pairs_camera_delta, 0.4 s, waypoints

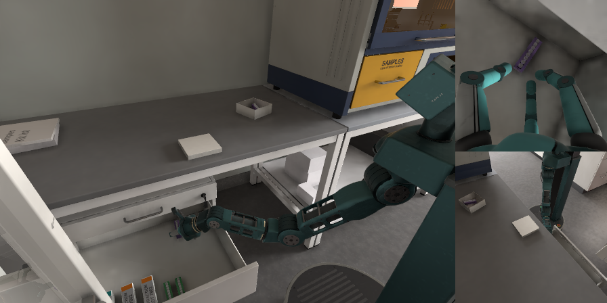R -179 337 1053, -33 38 87, 89 -19 42, 33, tips 0 -46 153, 15 9 154, -9 5 152. Camera 1338, 0 -85 -52

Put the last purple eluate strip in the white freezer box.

position x=-21 y=+13 z=+46 rotation rx=+0.0 ry=-1.4 rz=-1.0 grip=-3 thumb thumb_x=+0 thumb_y=+0 thumb_z=+0 index index_x=-5 index_y=-3 index_z=-1 middle middle_x=+0 middle_y=+0 middle_z=+0
